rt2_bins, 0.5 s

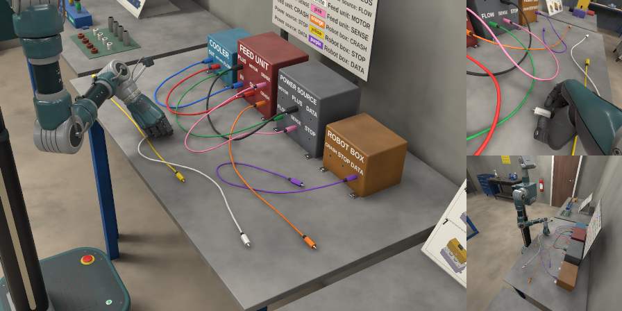R 380 -73 -4, 42 6 -90, 13 -99 -1, 10, tips 18 29 106, 18 65 107, 6 43 74, -10 40 66, -21 39 60. Base. Camera -196 -1547 989, 39 72 -57, 88 -48 0

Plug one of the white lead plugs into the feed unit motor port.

0 128 128 128 128 128 128 245 128 131 128 128 123 127 128 128 128 128 128 128 128 128 128 128 128 128
